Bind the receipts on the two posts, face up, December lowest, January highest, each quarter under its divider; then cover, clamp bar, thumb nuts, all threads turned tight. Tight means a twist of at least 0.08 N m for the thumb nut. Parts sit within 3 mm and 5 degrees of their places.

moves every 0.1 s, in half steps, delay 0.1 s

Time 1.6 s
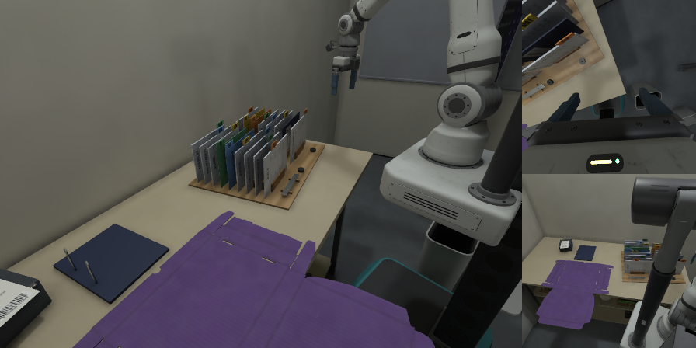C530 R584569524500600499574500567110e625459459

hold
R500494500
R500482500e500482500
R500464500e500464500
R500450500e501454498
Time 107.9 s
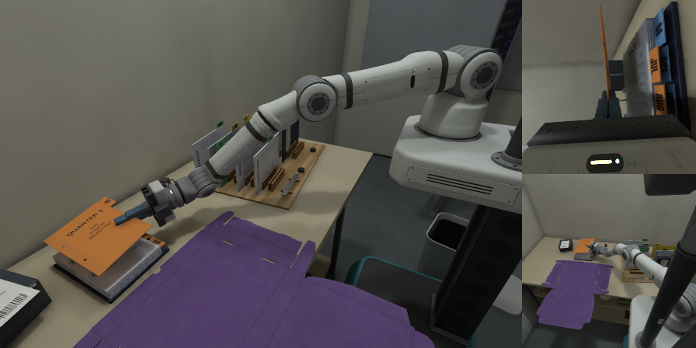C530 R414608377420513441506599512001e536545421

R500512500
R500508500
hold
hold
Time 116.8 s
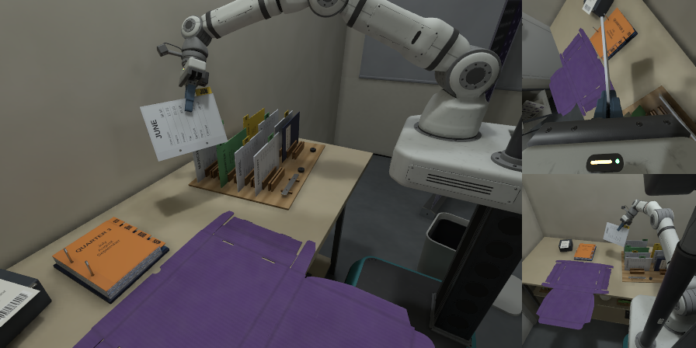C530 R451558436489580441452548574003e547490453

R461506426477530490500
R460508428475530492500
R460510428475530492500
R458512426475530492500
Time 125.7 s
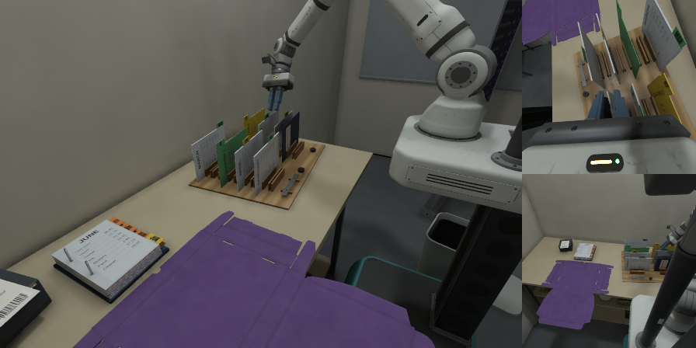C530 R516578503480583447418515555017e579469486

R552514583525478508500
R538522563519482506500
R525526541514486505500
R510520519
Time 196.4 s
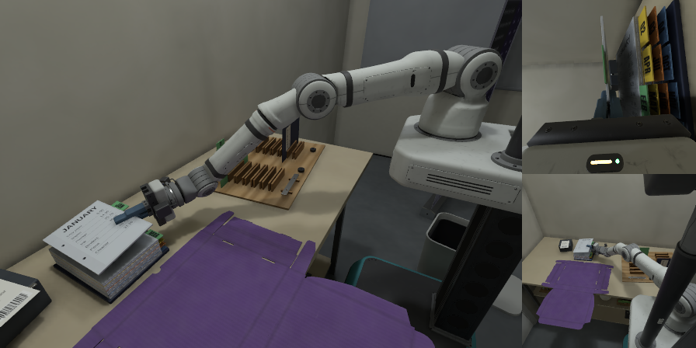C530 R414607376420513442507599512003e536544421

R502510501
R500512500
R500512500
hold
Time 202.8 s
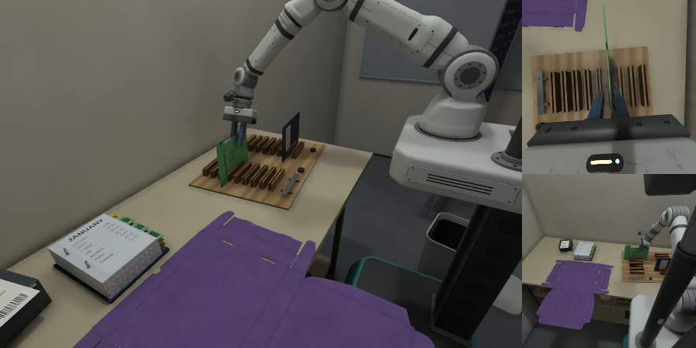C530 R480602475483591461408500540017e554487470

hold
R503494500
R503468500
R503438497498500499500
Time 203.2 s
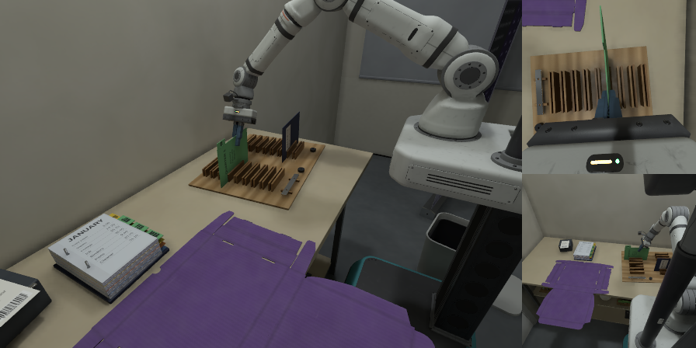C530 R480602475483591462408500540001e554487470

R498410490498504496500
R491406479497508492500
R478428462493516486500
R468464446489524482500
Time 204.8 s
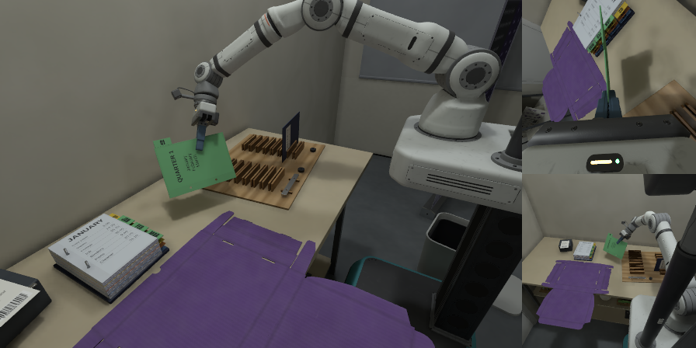C530 R455587433487577437458553574001e543498453

R459508435475530492500
R456508438474530493500
R456508438476530495500
R456508438476528495500
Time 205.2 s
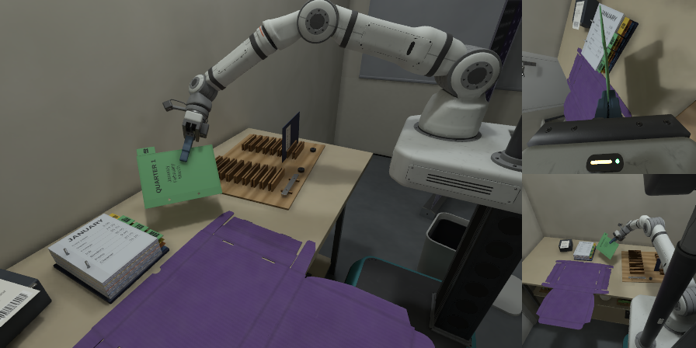C530 R446589420478567429478568571001e540505449

R456508438474528496500
R456508438474530499500
R456506438473530500500
R456506438473530500500
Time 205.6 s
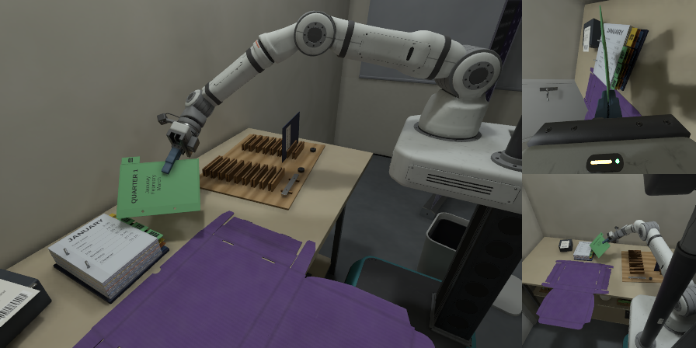C530 R437591407465555424495580560001e538511444

R455508439475530502500
R455508439476530503500
R455508439475530505500
R452506440475530507500
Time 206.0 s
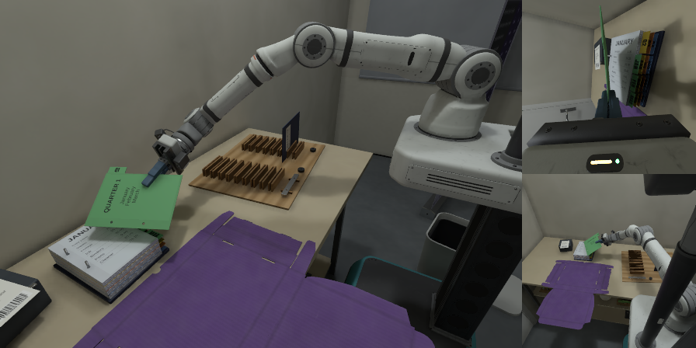C530 R428593393449541425506589545001e536517436

R452508440475530507500
R456512443477530509500
R464528456478528510500
R472544468480526511500
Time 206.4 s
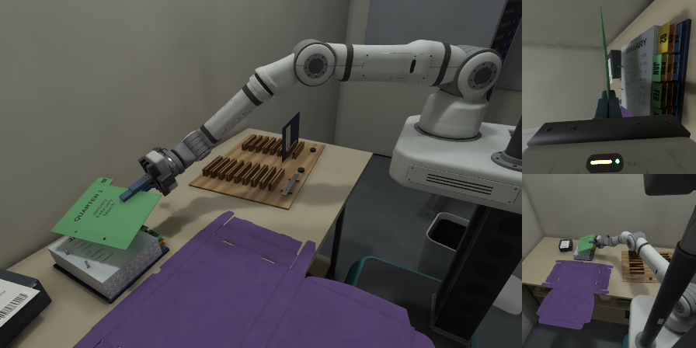C530 R418595381432526431510596526001e535527427

R483550483484522510500
R491542495489516506500
R497526500495508503500
R500514503497504503500
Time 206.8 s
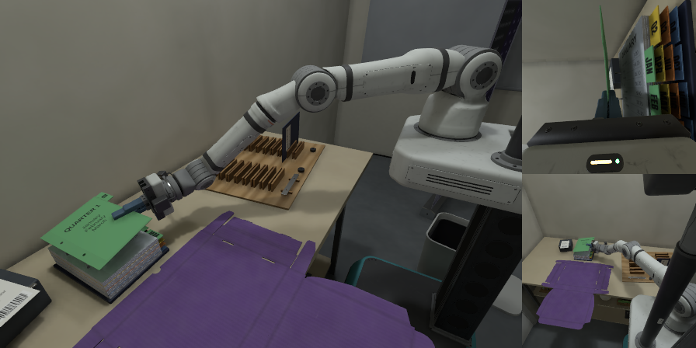C530 R414604376421514440507599514001e535540421

R500504500
hold
hold
hold
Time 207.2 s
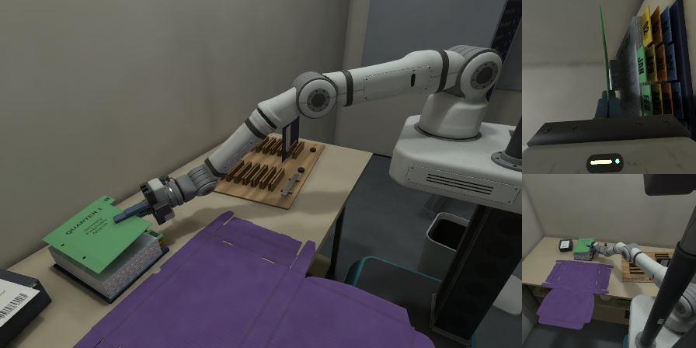C530 R414606376420512441506599512001e536543421

hold
R500500500
R500504500
R500508500
R500508500
R500508500
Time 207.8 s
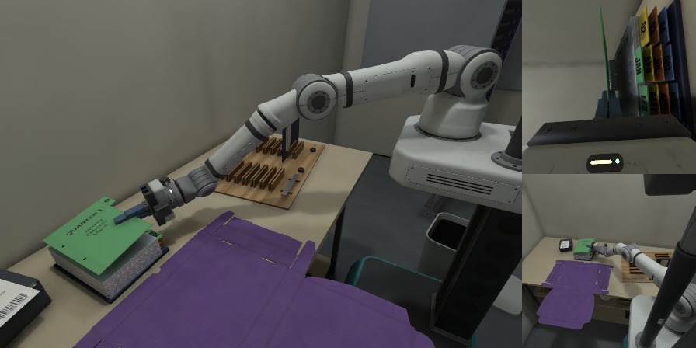C530 R414607376420513441506599512001e536544421

R500510500
R502512501
R502512501
R500508500
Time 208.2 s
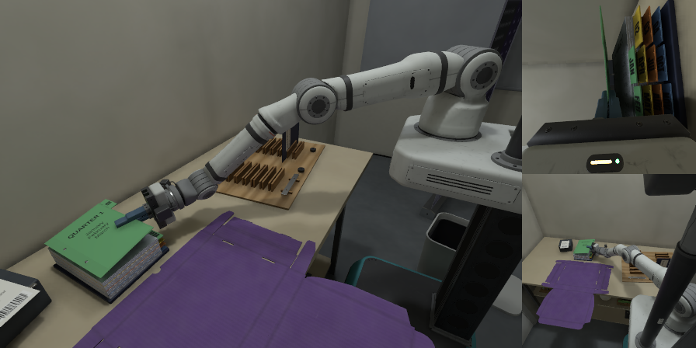C530 R414609377420513441507599512001e536547421

hold
hold
hold
R500498500507500495500
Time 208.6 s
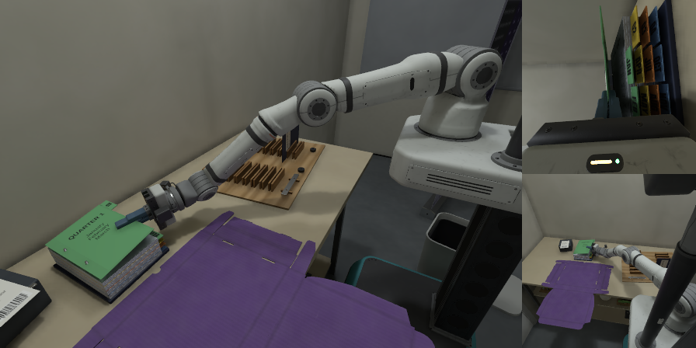C530 R414610376420512441506599512001e536549421

R498498499512500492516
R498496499510500495500
hold
hold
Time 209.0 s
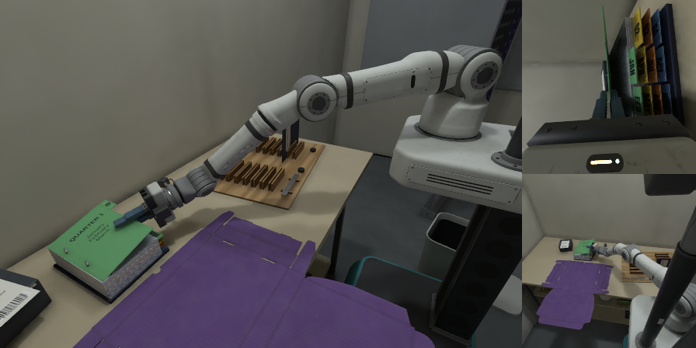C530 R414610376421519442510598518012e536545421

hold
hold
R507500501
R532500509
R563498523
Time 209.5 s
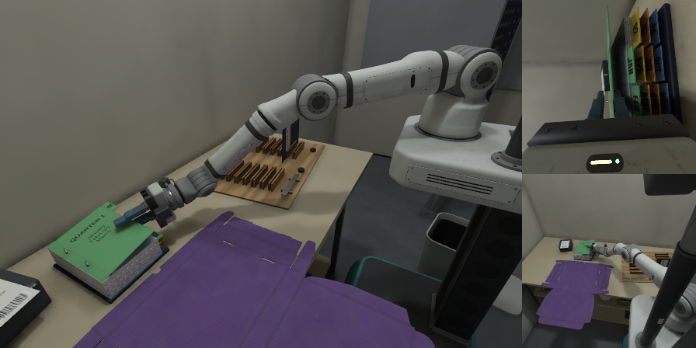C530 R415610376421519442510598518017e536544421

R589496532
R596498533
R577496524
R549488516503498500500
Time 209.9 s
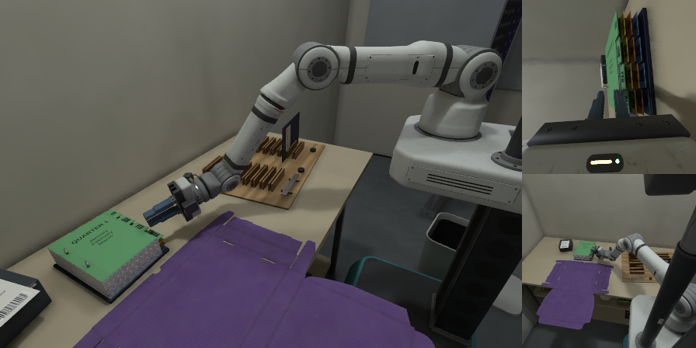C530 R432610383420518442510598518017e535526423

R525464508509490502500
R513440503517484504500
R518428516523478507500
R531434532527474508500
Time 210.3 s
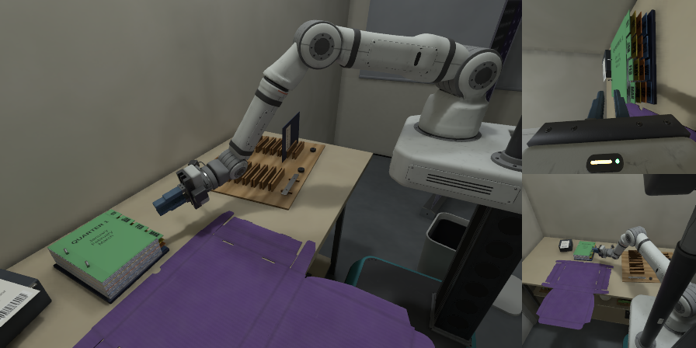C530 R438601385424522438506596527017e537515425

R547454559527474508500
R561474579525476508500
R570486590525476508500
R570490593523476507500
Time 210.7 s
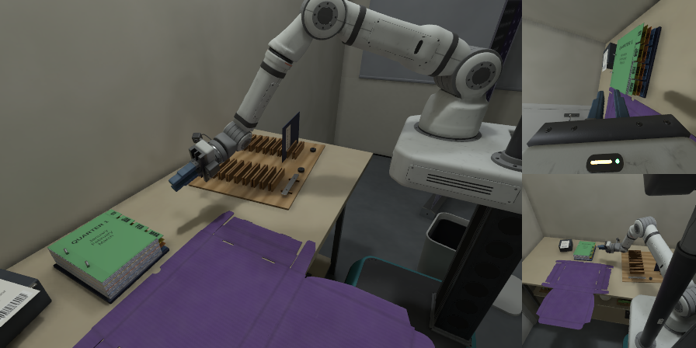C530 R448592398434529431494590544017e540501435

R570490593523476507500
R573492593525476508500
R573490593525476508500
R572492594526476507500
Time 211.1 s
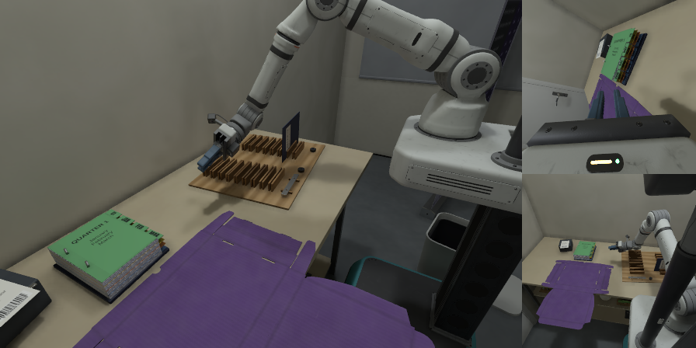C530 R462590417444538426480580556017e545491449

R572492594526474507500
R572492594526474507500
R572492594526474507500
R570492596526476507500
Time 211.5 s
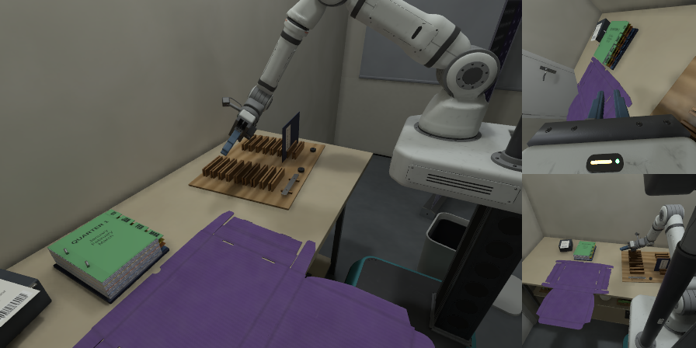C530 R477588436455548425465568565017e552484462

R570492596527474508500
R572492594527474508500
R570490596527474508500
R572490597527474508500
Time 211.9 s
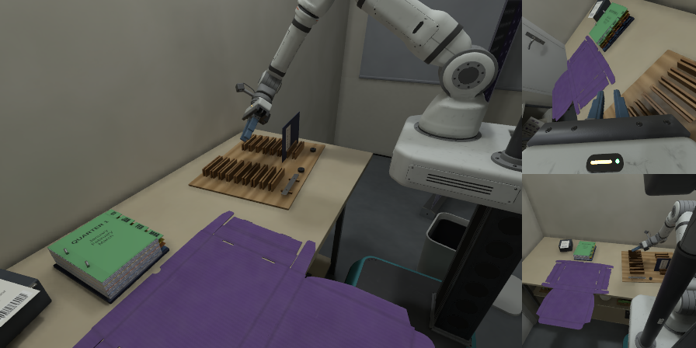C530 R491586456464559428449553568017e561478471

R572492597527474508500
R571492599527474508500
R571492599529474507500
R571492599529472507500
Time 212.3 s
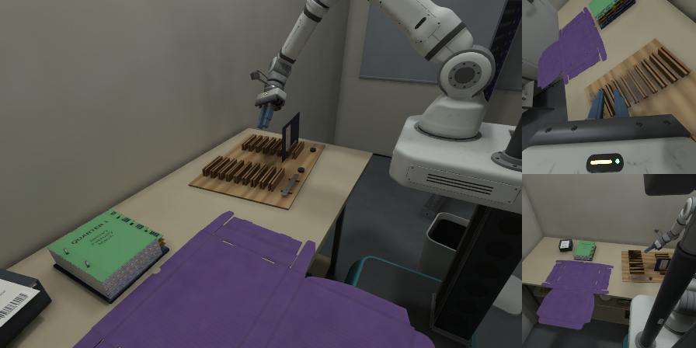C530 R506584476472570435434536566017e570472479

R571492599529472509500
R569490600529474509500
R569490600529474507500
R569490597529474507500
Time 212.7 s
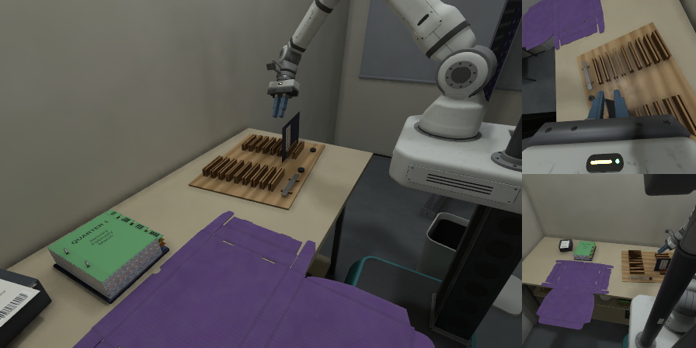C530 R520582496479581445420518558017e579468484

R566494595527474508500
R560496587526476507500
R544508568522480506500
R529518543517486504500
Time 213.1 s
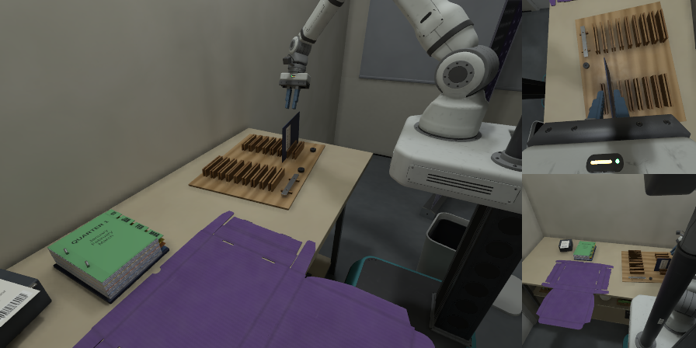C530 R532581515483589457411504545017e587465489

R514516520509492502500
hold
R500500503
hold
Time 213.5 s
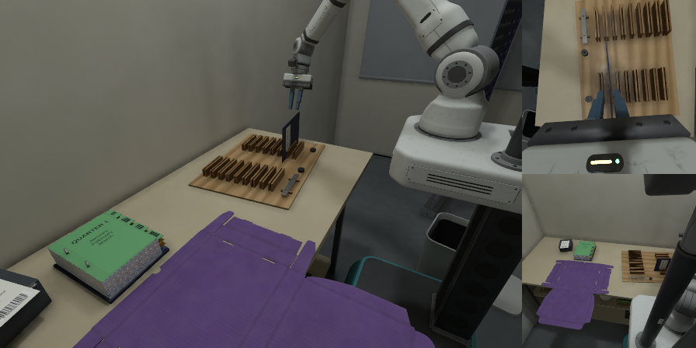C530 R535584519483591461408500540017e588466490

R500504500
R500524500
R498550499
R500566500
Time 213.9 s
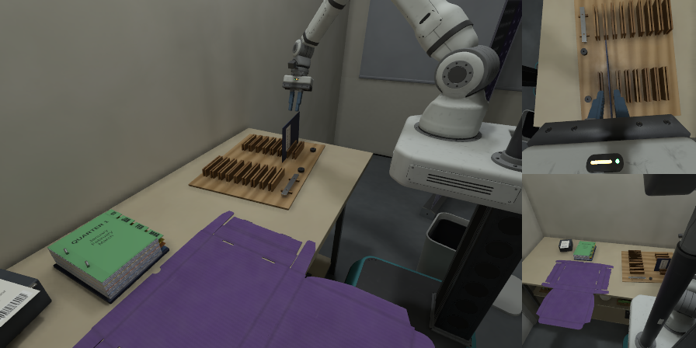C530 R535587519483591461408500540017e587467491

R500568500
R500558500
R500544500
R500522500
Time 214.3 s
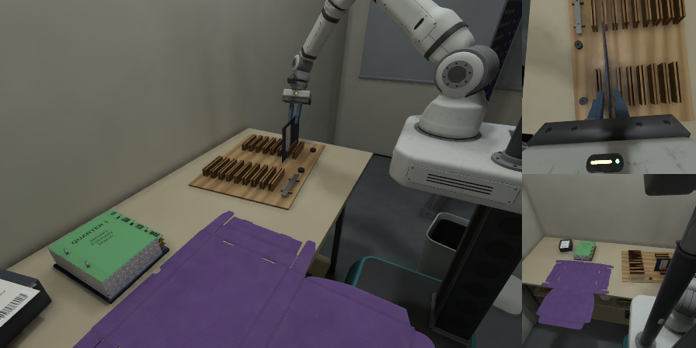C530 R535600519483590461408500540017e583474496

hold
R501500498
R501500498500500500483
hold
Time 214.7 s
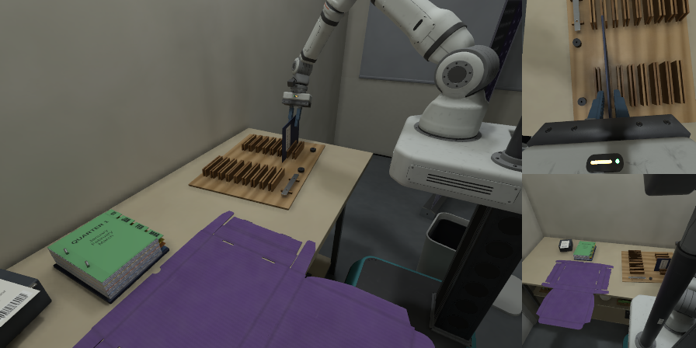C530 R535602519483591461408500540017e582476497

hold
hold
hold
hold
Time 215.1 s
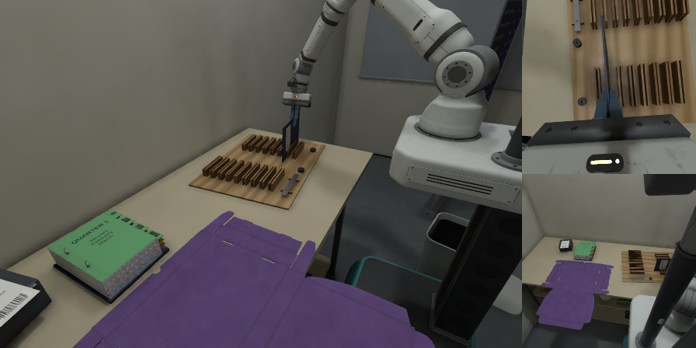C530 R535602519483591461408500540003e582476497

R500494500
R500470500
R498440499
R494414489500504497500
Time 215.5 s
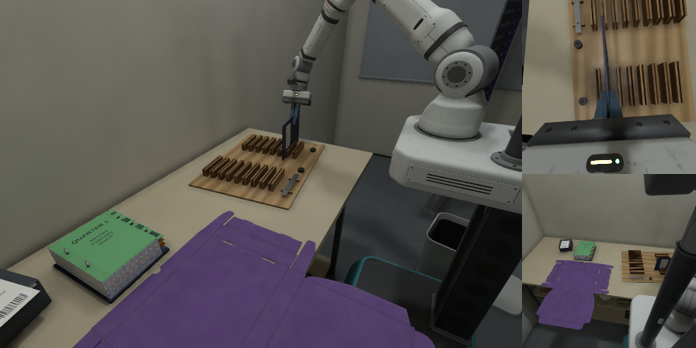C530 R535598519483591461409501540002e583475496

R481406476498508496500
R463428452494514489500
R444460430490520484500
R432488417487526481500
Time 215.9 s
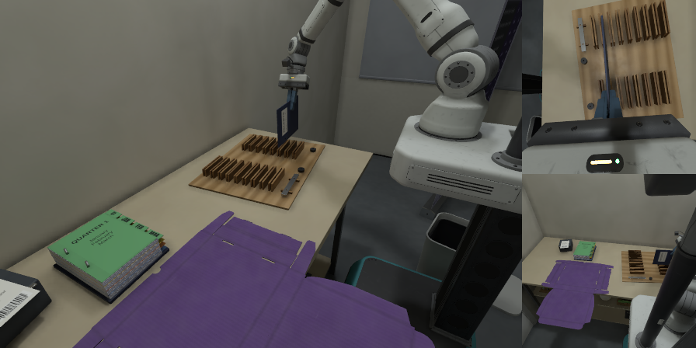C530 R530582512485591460412506547002e586465488

R427504413485526481500
R430510413485526481500
R430512413485528484500
R429510411485528484500
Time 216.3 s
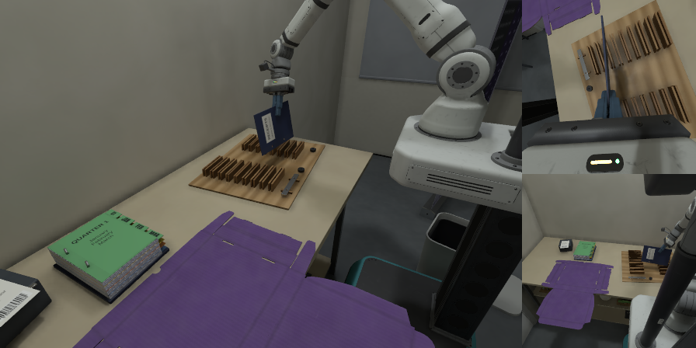C530 R515583494490588454425523561002e577467480

R429510411482528484500
R427510413481528486500
R429510411481528486500
R429508411479528487500
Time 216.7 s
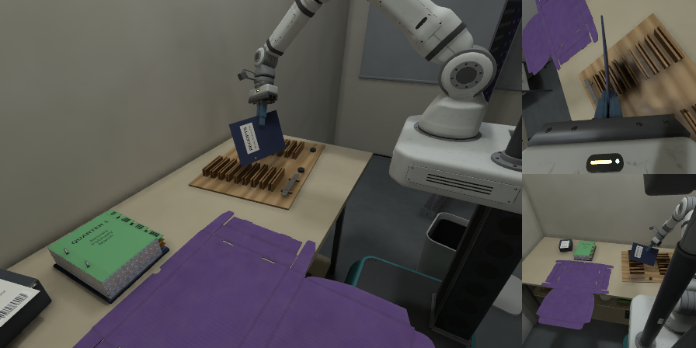C530 R500585475490583446442539571002e567472474

R426508412479528487500
R426510412478528489500
R426510412477528490500
R426508412478528492500
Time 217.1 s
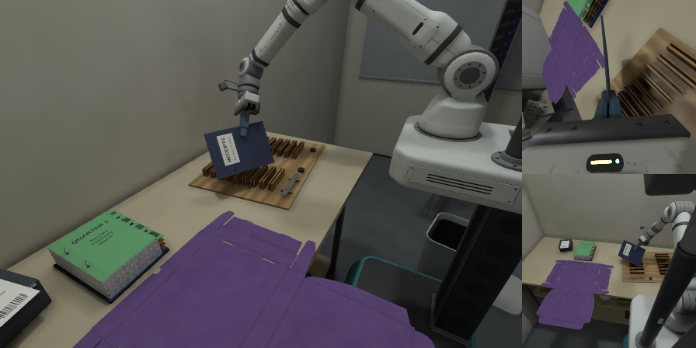C530 R485587457486576437461555574002e558479468

R426508414477528493500
R425508413476528495500
R425508413476528495500
R423506415476528495500
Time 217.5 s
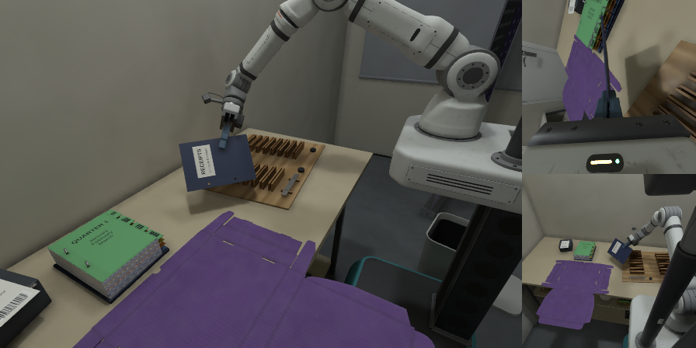C530 R470589438477566429479568570002e551487461

R423506415476530497500
R423506415474530499500
R425506416476528500500
R423506417476528500500
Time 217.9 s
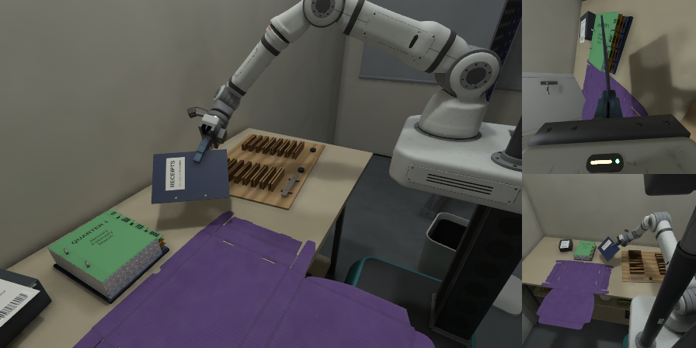C530 R455591420464554424495580560002e544495453

R422506419475528502500
R422508416476528503500
R421508418478530504500
R423506417476530506500
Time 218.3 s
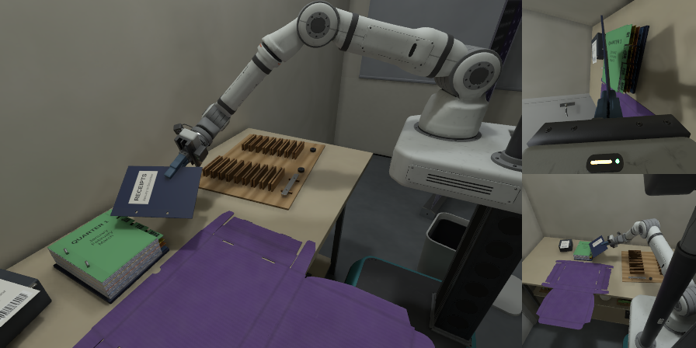C530 R439593402450542424505589545002e539505443

R424506420475528507500
R424506420477528509500
R424512423479528509500
R438526438479528509500
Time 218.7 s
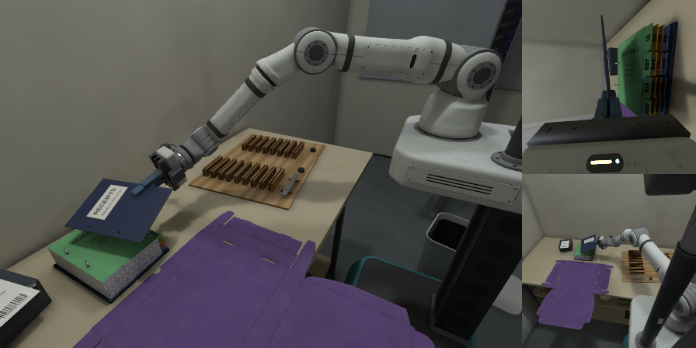C530 R423594385434527430509596528002e536519431

R453544456480528511500
R473550479484522510500
R487544494489514506500
R496526502495508503500
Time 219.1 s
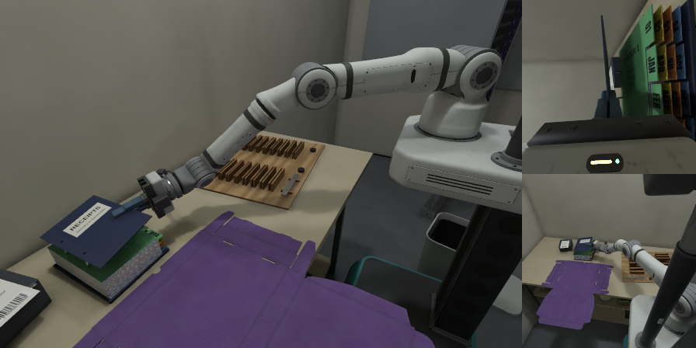C530 R415603376422515439508599514002e535538422

R497514503
R499504502499502502500
hold
hold
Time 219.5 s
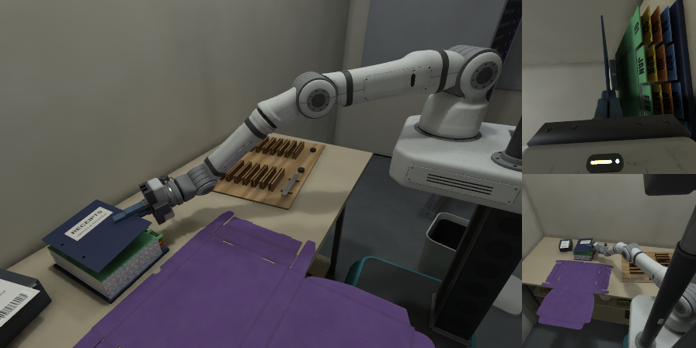C530 R414606377420513441507599512002e536543421

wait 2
R500500500
R501504498
R503506497
R501508496
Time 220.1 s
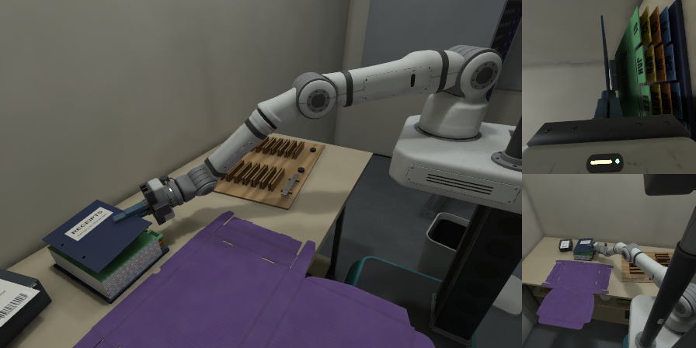C530 R414606376420513441507599512002e536544421

R500508497
R500510500
R502510501
R502512501
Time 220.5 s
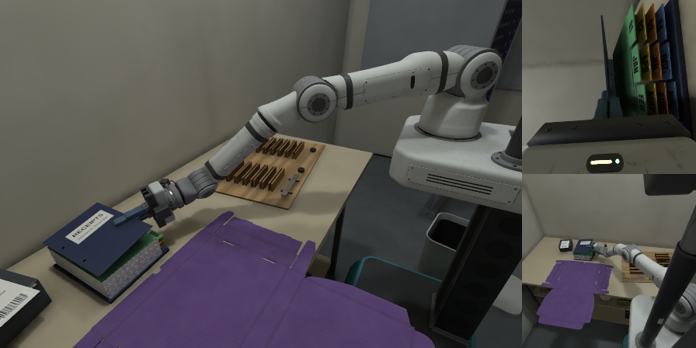C530 R414608376420513441507599512002e536546421

R500510500
hold
hold
R498496499507500498500
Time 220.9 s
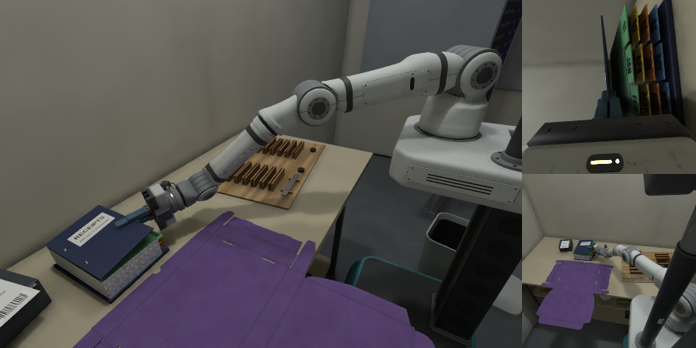C530 R414610376420513441507599512002e536548421

R500494497514500493515
hold
hold
hold
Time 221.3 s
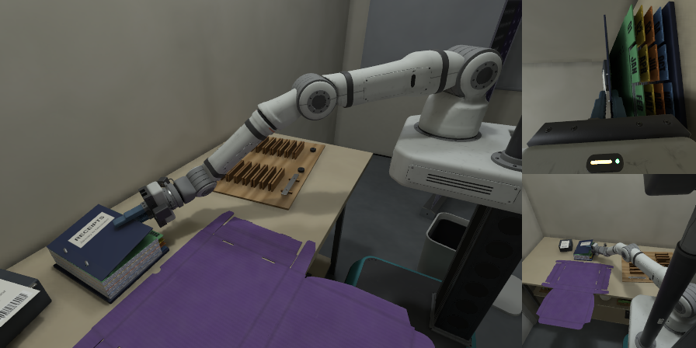C530 R414609376421518442510598518015e536544421

R503498503
R531498511
R563498523
R589498532
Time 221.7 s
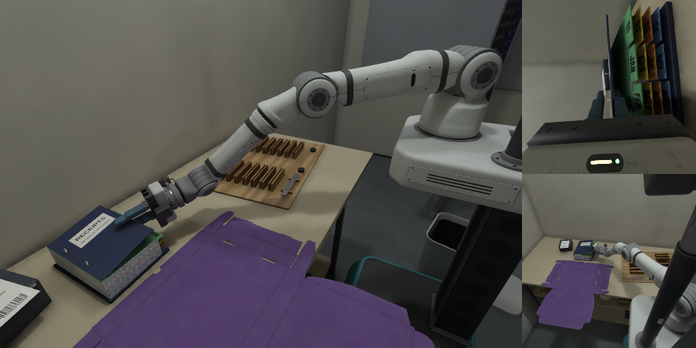C530 R416609377421518442510598518017e535541421

R597498534
R578498526
R551490515503498500500
R524470505510490501500
